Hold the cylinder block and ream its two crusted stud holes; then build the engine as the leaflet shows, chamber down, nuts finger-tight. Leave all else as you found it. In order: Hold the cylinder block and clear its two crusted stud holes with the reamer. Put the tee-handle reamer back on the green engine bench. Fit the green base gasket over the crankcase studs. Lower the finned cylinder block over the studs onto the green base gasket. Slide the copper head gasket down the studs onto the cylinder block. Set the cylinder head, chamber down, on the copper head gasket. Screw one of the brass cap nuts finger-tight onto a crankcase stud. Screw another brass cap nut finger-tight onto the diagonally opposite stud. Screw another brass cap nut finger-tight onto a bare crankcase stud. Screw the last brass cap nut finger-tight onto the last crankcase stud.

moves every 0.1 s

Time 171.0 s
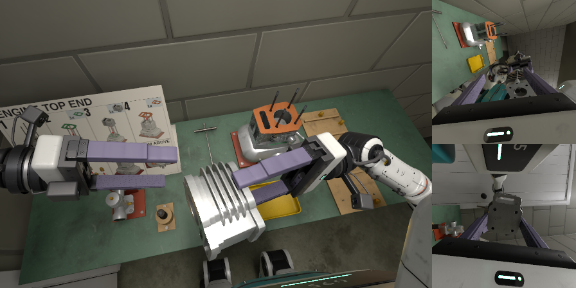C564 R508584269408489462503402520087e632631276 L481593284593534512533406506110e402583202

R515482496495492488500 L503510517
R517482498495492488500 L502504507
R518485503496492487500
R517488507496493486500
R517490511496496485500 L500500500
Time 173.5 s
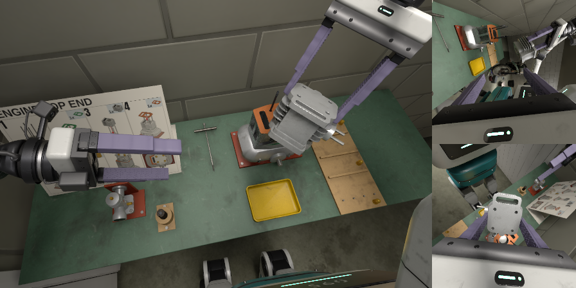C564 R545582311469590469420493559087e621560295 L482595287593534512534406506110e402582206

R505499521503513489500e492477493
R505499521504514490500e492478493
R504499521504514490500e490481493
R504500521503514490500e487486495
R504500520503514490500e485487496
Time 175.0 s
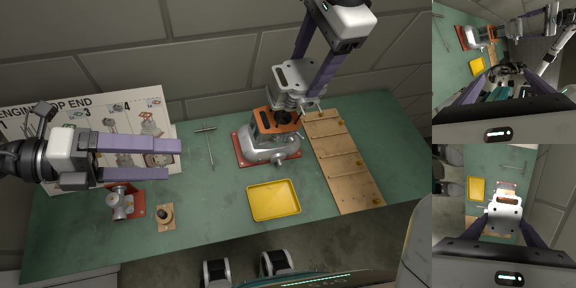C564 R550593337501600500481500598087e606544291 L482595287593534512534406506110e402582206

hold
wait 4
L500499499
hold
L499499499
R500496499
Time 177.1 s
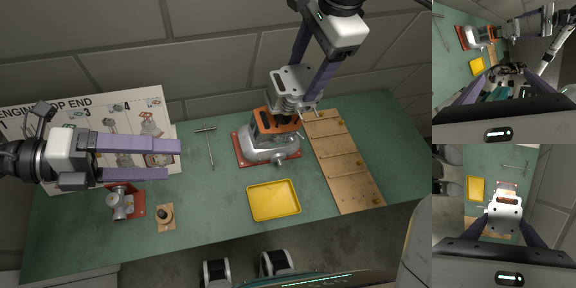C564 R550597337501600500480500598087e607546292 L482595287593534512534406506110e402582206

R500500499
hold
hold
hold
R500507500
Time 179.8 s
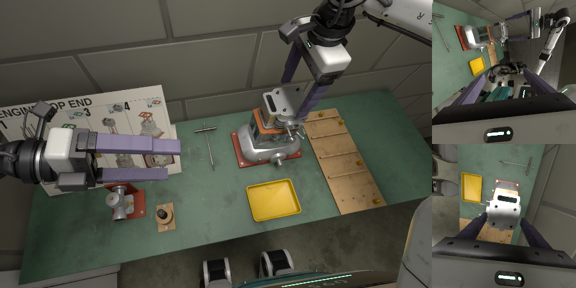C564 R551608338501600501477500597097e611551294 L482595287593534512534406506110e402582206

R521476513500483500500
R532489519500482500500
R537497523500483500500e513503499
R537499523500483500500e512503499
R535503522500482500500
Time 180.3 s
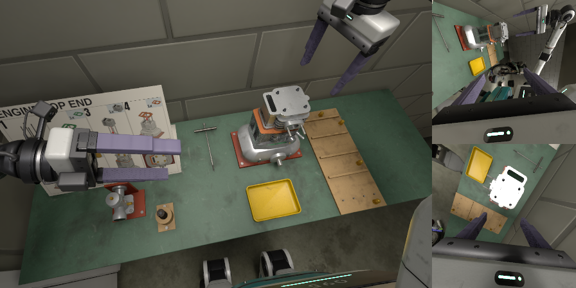C564 R567602347500600500447500585097e616551293 L482595287593534512534406506110e402582206

R534509521500481499500
R532518519500482499500
R528525517500482500500
R524531515500482500500
R521534513501482500500
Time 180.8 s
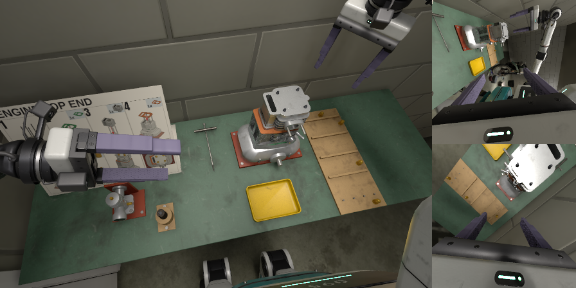C564 R583612357500600500421500562097e622558294 L482595287593534513534406506110e402582206

R518537512501482500500
R517538510500482500500
R515538509500482500500
R514539509500482500500
R514539508500482500500
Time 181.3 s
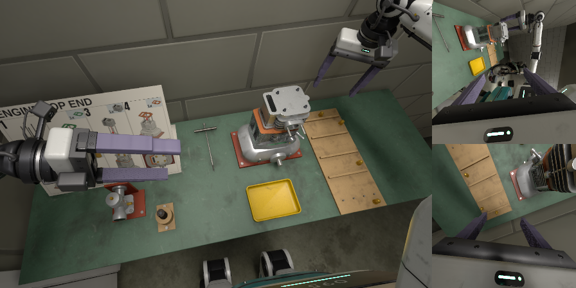C564 R592633362500600500405500531097e627569295 L482595287593534513534406506110e402582206

R513540508500482500500
R512540508501482500500
R511540507501482500500
R511540506500483500500e497515502
R511539507500483500500e495516502
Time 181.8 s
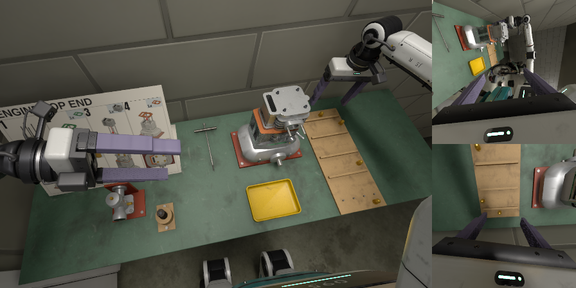C564 R599655366500600499400500498097e627579297 L482595287593534513534406506110e402582206

R508533506501485500500
R506526504501488500500
R504514502
hold
R500499500500500500500
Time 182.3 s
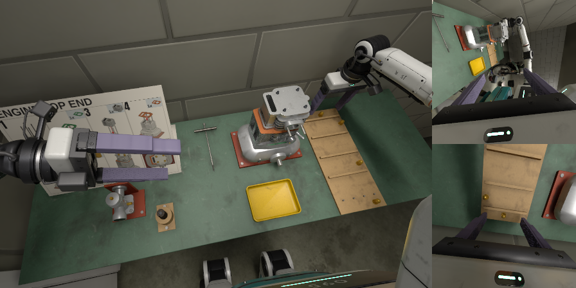C564 R602667368500600500402500481097e626585297 L482595287593534512534406506110e402582206

hold
hold
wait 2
R500501501
hold
hold
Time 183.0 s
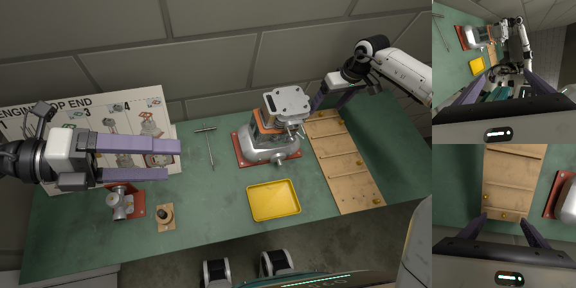C564 R602667368500600500402500481097e625586298 L482595287593534512534406506110e402582206

hold
R499500500500500500460
R499500500500500500460
R500500500500500500460
R500500500500500500460
R500500500500500500465
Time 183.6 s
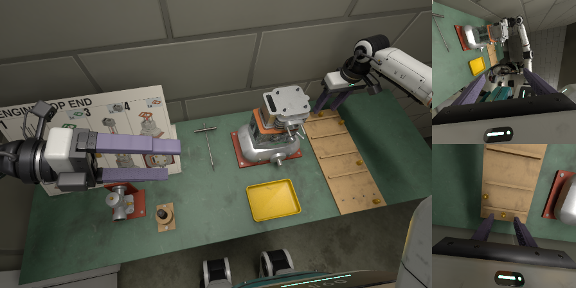C564 R602667368500600500402500481057e625586298 L482595287593534512534406506110e402582206

hold
hold
hold
R501503500
R501509501
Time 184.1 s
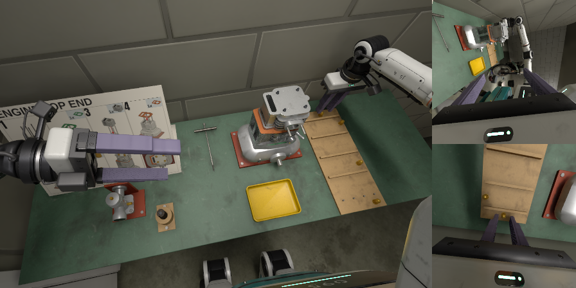C564 R602668368500600500402500481032e625586298 L482595287593534512534406506110e402582206

R501515501
R500518500
R501514500
R500506500
hold
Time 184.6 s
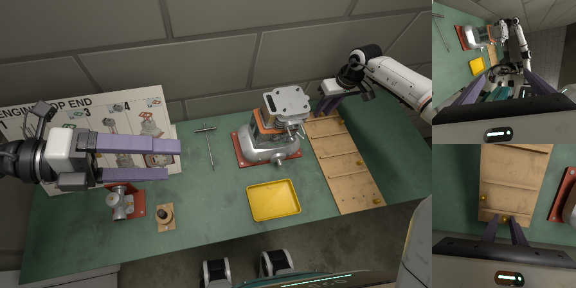C564 R602674368500600500402500481032e623589298 L482595287593534512534406506110e402582206

R500500500
hold
R501500500500500499468
R501501500
hold
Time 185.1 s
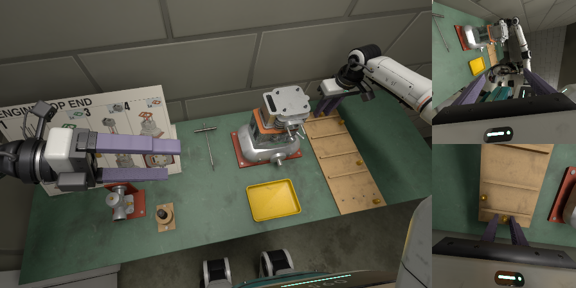C564 R603674368501600500402500481025e623589298 L482595287593534512534406506110e402582206

hold
hold
hold
hold
R500490500
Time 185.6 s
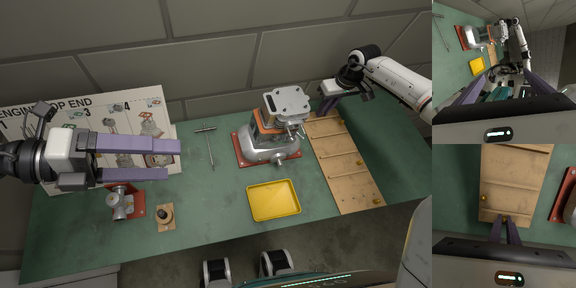C564 R602674368501600500402500481013e623590298 L482595287593534512534406506110e402582206

R500478499
R497464495500498500500
R492456489500496500500
R488454483500495500500
R486456479499494500500
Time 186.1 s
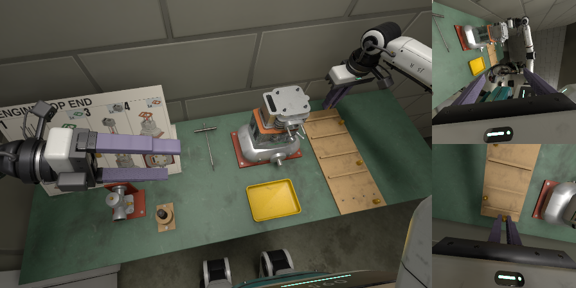C564 R598653363501600501403501475013e630579295 L482595287593534512534406506110e402582206

R484457477499494500500
R482457476499493500500
R482457476499493500500
R482458476499493500500e503478494
R481459477499493500500e500477494
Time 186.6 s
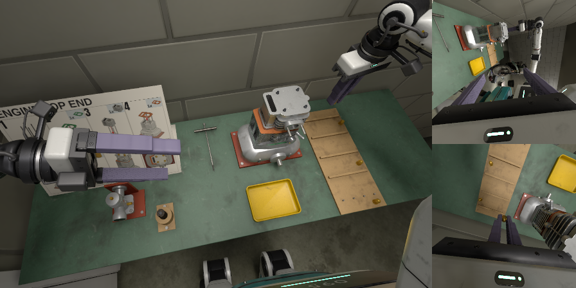C564 R589629350501600501407501462013e635567291 L482595287593534512534406506110e402582206

R479459478499492500500
R475459481499492501500
R471460485499492501500
R464466490500492500500
R458471495500492500500 L500500500
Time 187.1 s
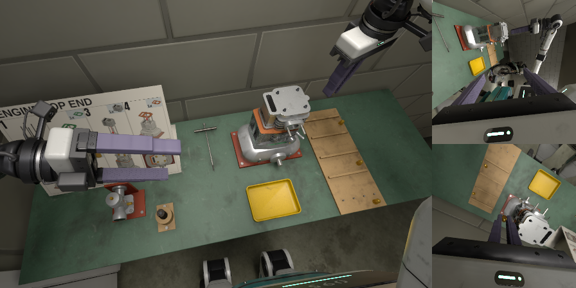C564 R573609342500600501414501449013e628557291 L482595287593534512534406506110e402582206

R454476498500491500500
R453480500500491500500
R452484501500491500500
R452489502500491500500
R460503502501492500500
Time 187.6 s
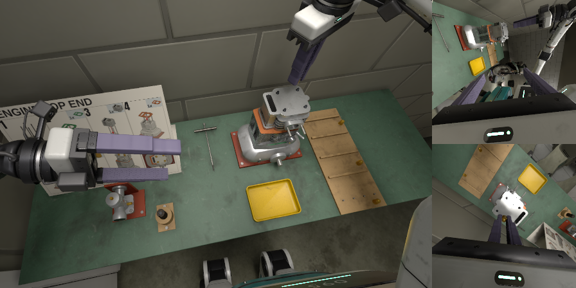C564 R547600342501600500424500435013e604553295 L482595287593534512534406506110e402582206

R471517502501494501500
R486521501e494506503
R496517501
R500509500
R500503500500500500500
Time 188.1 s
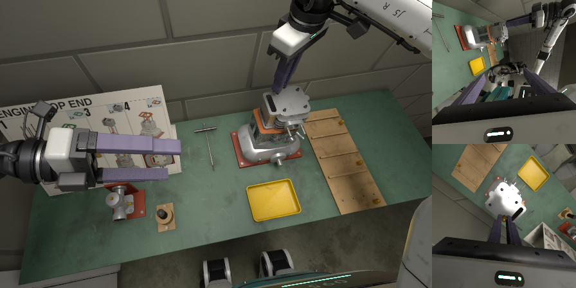C564 R541608343500600500427500432013e599555297 L482595287593534512534406506110e402582206

hold
hold
R500501499
R500502499
R500504499
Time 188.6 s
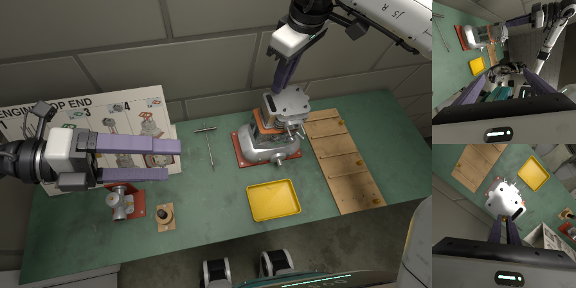C564 R541609343500600500427500432013e599555297 L482595287593534512534406506110e402582206

R500505500
R501505500
R501504500
R500503500
R500501501500503500500
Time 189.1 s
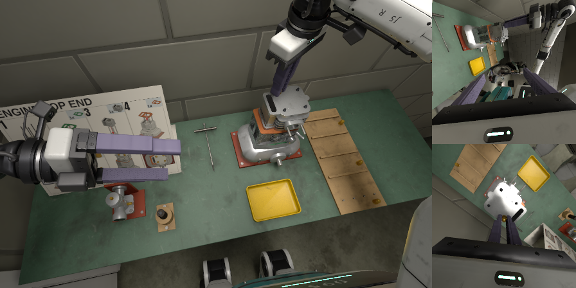C564 R541611342500600500426500432013e600557297 L482595287593534512534406506110e402582206

R500501501500521500500
R501501501500542500500
R501501501500551500500
R501501501500552499500
R501501501500552499500
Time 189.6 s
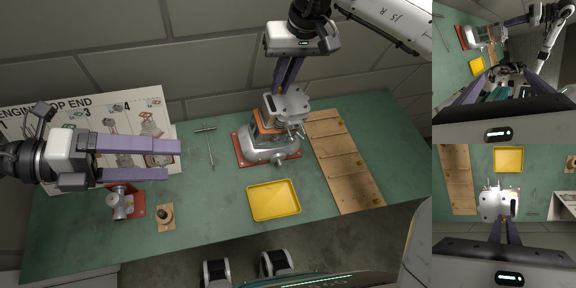C564 R542611343500600500400500506013e600555297 L482595287593534512534406506110e402582206

R501501501500553500500e500493497
R501501501500553500500
R501501501500552499500
R501501500500552499500
R500501500500553499500
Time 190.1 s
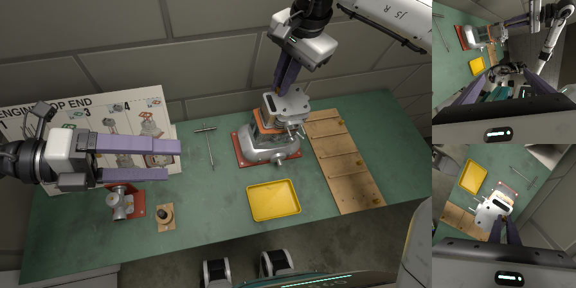C564 R542611342500600499450500586013e600552296 L482595287593534512534406506110e402582206

R500502500500553499500
R500502500500552499500e499491496
R500502500500552499500
R500502500500553499500
R500502500500553499500
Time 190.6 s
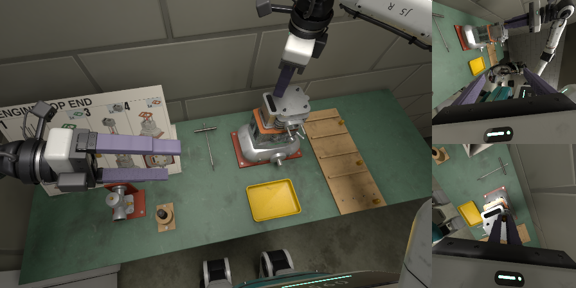C564 R542611342499600500545500589013e600549294 L482595287593534512534406506110e402582206

R500502501500552499500
R499502501500552500500
R499502501500553500500e495492495
R499502501500553500500
R499502501500552500500
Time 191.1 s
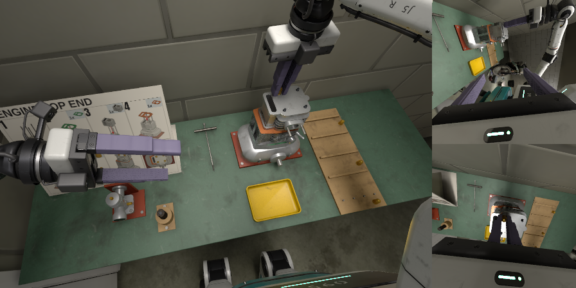C564 R542611342499600500599501512013e598545292 L482595286593534513534406506110e402582206

R499502501500552500500
R499502502500553500500
R499502502500553500500
R500502502500552500500
R500502502500552500500
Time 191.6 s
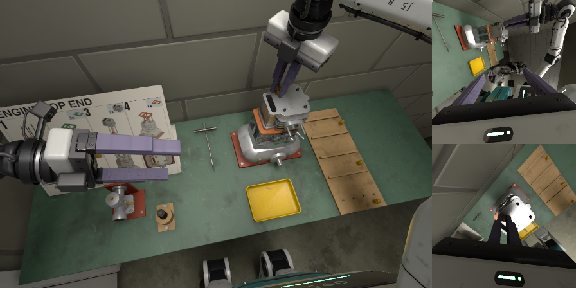C564 R541611342500600501565501424013e595541289 L482595287593534513534406506110e402582206

R500502502500553500500e498501501
R500502502500553500500
R500502502500552500500
R500502502500552500500
R500502502500549500500
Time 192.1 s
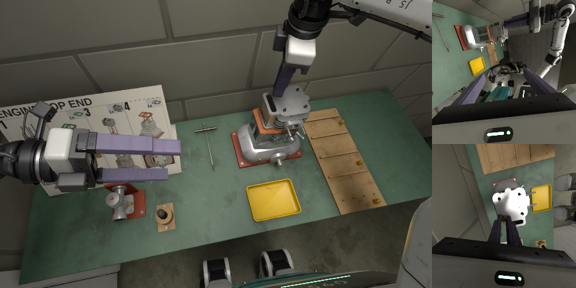C564 R541611342500600500474500404013e593540288 L482595287593534512534406506110e402582206

R500502502500531500500
R500502502500511500500
hold
hold
R500500501500500500500
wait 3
R500500500500500500500
hold
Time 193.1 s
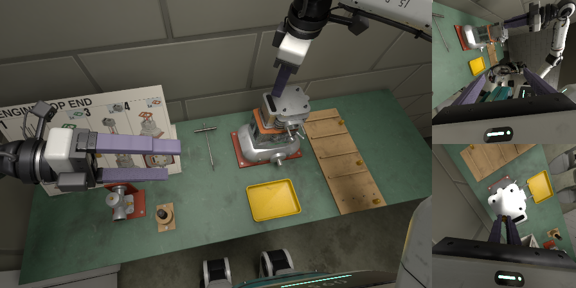C564 R541611342500600500455500411013e592539287 L482595287593534512534406506110e402582206

hold
hold
R500500500500500500513
hold
hold
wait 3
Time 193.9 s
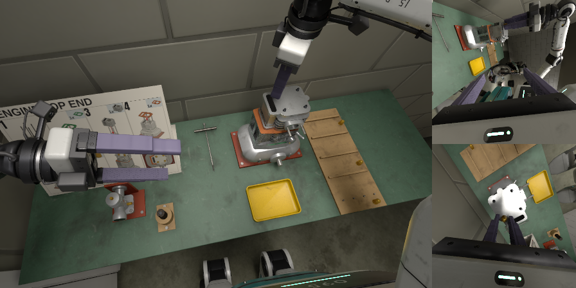C564 R541611342500600500455500411026e592539287 L482595287593534512534406506110e402582206

R500500500500494500500
R500501501500474500500
R500502502500456500500
R500501501500449500500
R500500500500447500500
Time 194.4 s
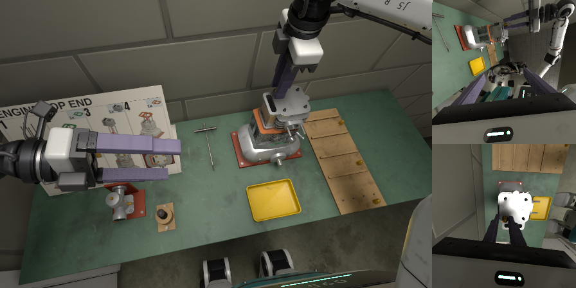C564 R541611343500600500519500402026e594542289 L482595287593534512534406506110e402582206

R500499500500447500500
R500500500500447500500
R500500500500447500500
R500500500500447500500
R500500500500447500500e503505503
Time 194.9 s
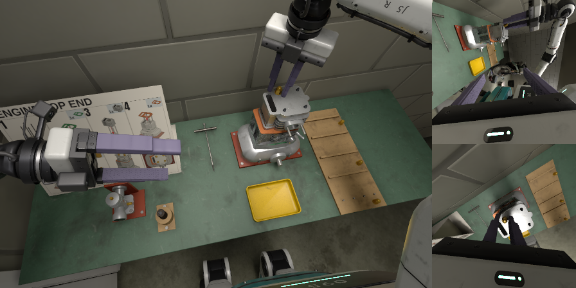C564 R541611343500600500593500462026e597546292 L482595287593534512534406506110e402582206

R500500500500447500500
R500500500500447500500
R500500500500447500500
R500500500500447500500
R501500500500447500500
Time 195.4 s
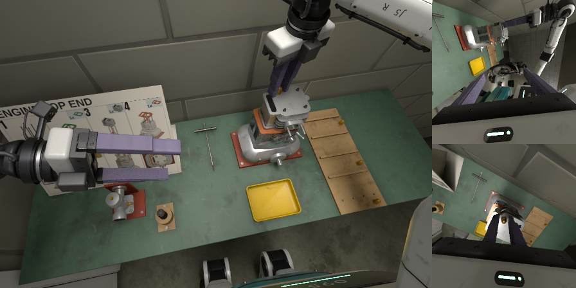C564 R541611343500600500582500557026e598550294 L482595287593534512534406506110e402582206

R500500500500447501500e502504502
R500500500499447500500
R500499499500447500500
R500500499500447500500
R501500500500447500500
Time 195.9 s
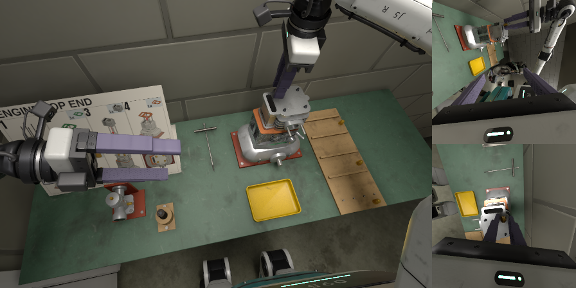C564 R542611343500600500496500600026e599553296 L482595287593534512534406506110e402582206

R500500500500447500500
R500500500500447500500
R500500500499447500500
R500500500500447500500e499502501
R500500500500447500500
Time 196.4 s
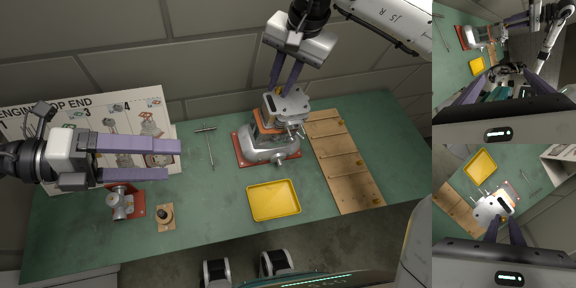C564 R542611343500600500414500551026e600555297 L482595287593534512534406506110e402582206

R500499500500447500500
R500500500500447500500
R501501500500447500500
R501500500500447500500
R500499500500447500500
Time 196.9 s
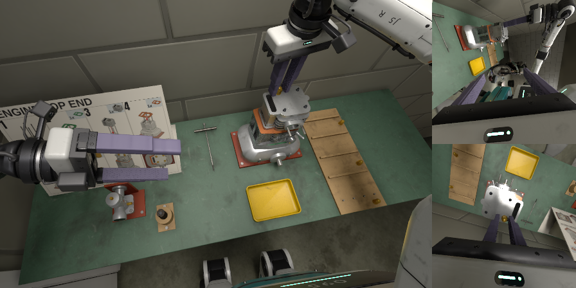C564 R542611343500600500410500456026e600558298 L482595287593534512534406506110e402582206

R500500500500452500500
R500500500500471500500
hold
hold
hold
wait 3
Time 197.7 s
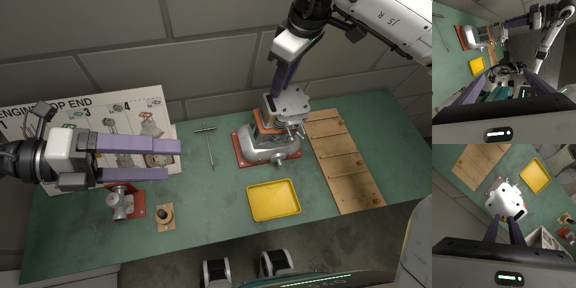C564 R542610343500600500431500427026e600559298 L482595287593534512534406506110e402582206

R501500499
hold
R500500500
hold
R500500500500500500474
hold
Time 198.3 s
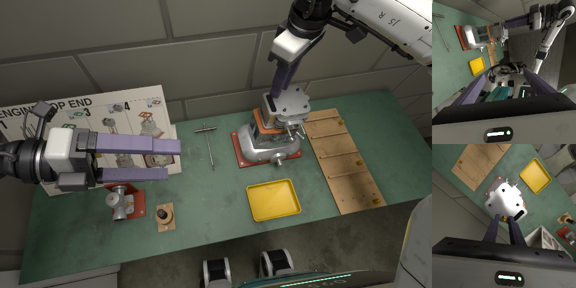C564 R542611342500600500431501427026e600559298 L482595287593534512534406506110e402582206

hold
hold
hold
hold
R501500501500505500500e500496499
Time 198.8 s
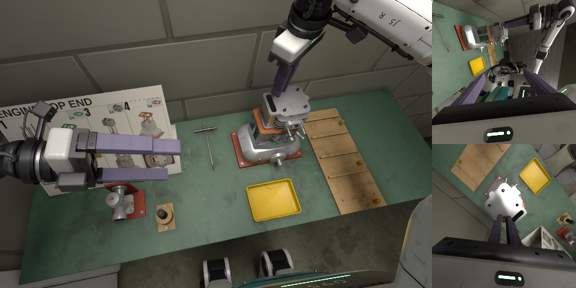C564 R542610342500600500431500427013e601559298 L482595287593534512534406506110e402582206

R501500501500524500500
R501501501500543499500
R501501501500552499500
R501501501500554500500
R501501501500554500500
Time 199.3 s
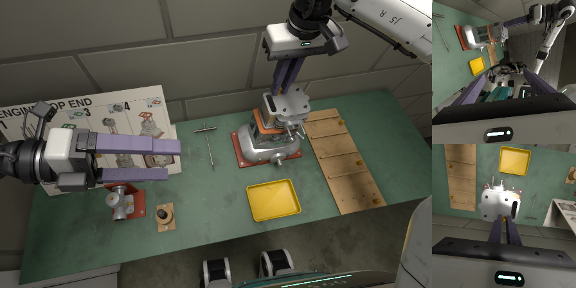C564 R542611342500600500400500492013e600557297 L482595287593534512534406506110e402582206

R501501502500554499500
R501501502500554499500e499493497
R501501502500554500500
R501501501500554500500
R501501501500554499500
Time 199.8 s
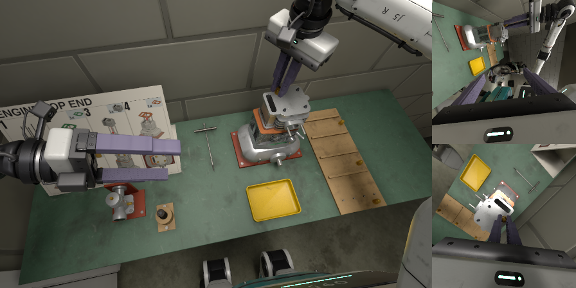C564 R542611342500600500439500579013e600555296 L482595287593534512534406506110e402582206

R501501501500554499500
R501501501500554499500
R501501501500554499500e498492496
R501501501500554499500
R501501501500554499500
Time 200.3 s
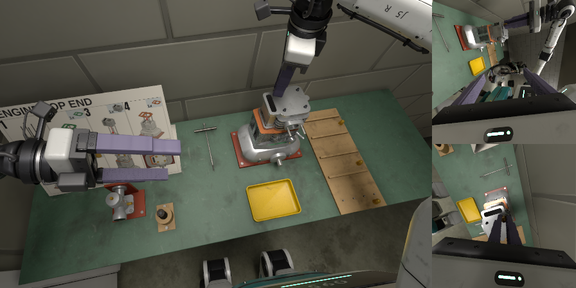C564 R542611342499600500534500594013e600551295 L482595287593534512534406506110e402582206

R501501501500553499500
R501501501500553499500
R501501501500554499500
R501501501500554500500
R501501501500554500500e496491496
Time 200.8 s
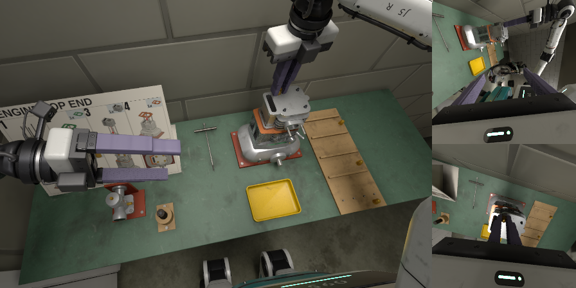C564 R542611342499600500597501523013e599548294 L482595287593534512534406506110e402582206

R501501501500554500500
R501501501500554500500
R501501501499554500500
R501501501500554500500
R501501501500553499500
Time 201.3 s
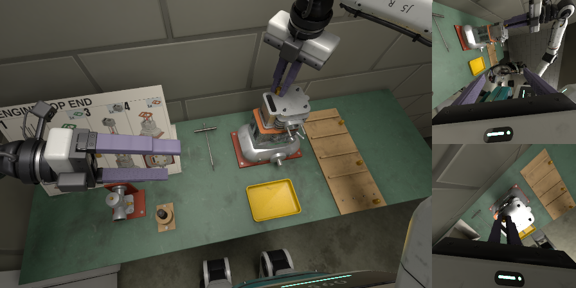C564 R542611342499600500571501430013e598544291 L482595287593534512534406506110e402582206

R501501501500553499500e493491494
R501501501500553500500
R501501501500554500500
R501501501500554499500
R501501502500548499500
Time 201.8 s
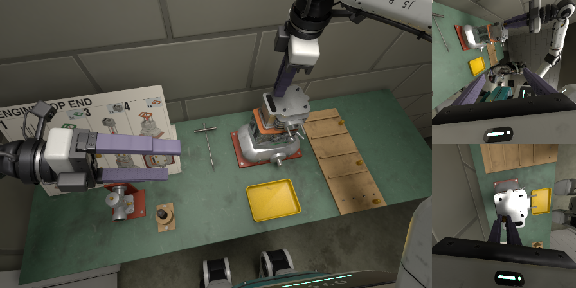C564 R542611342500600500480500402013e594540289 L482595287593534512534406506110e402582206

R501501502500529499500
hold
R501501502500502500500
hold
hold
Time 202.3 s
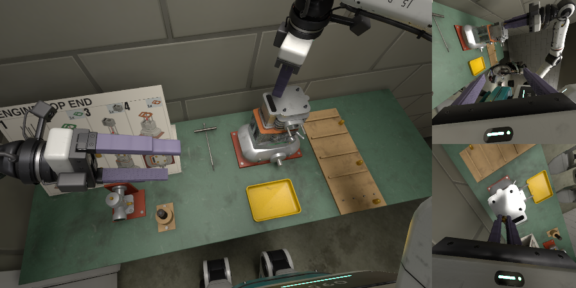C564 R542611342500600500455500411013e594539288 L482595287593534512534406506110e402582206

R500500501500500500500
hold
hold
hold
R500500500
hold
hold
hold
R500500500500500500513
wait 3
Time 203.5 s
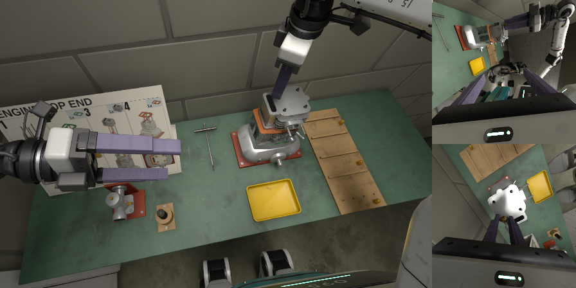C564 R542611342500600500455500411026e594539288 L482595287593534512534406506110e402582206

R500500500500499500500
R500500501500483500500
R500501501500462500500
R501501501500450500500
R501500500500447500500
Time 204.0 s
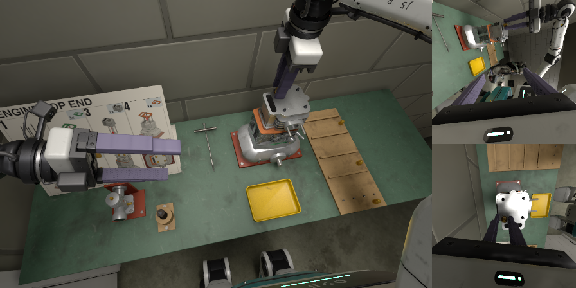C564 R542611342500600500510500401026e595541289 L482595287593534512534406506110e402582206

R500500500500447500500
R500501500500447500500
R500500501500447500500
R500500500500447500500
R500500500500447501500e504504502
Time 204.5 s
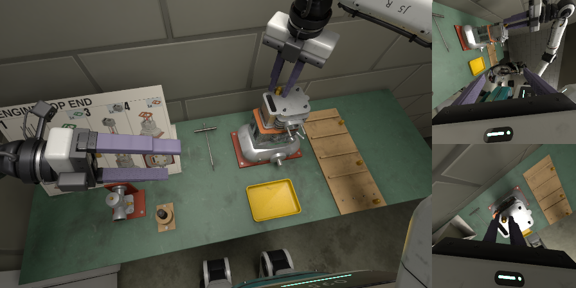C564 R542611342500600500589500455026e598546292 L482595287593534512534406506110e402582206

R500500500500447500500
R500500500500447500500
R500501500500447500500
R500500500500447501500
R500500499500447501500
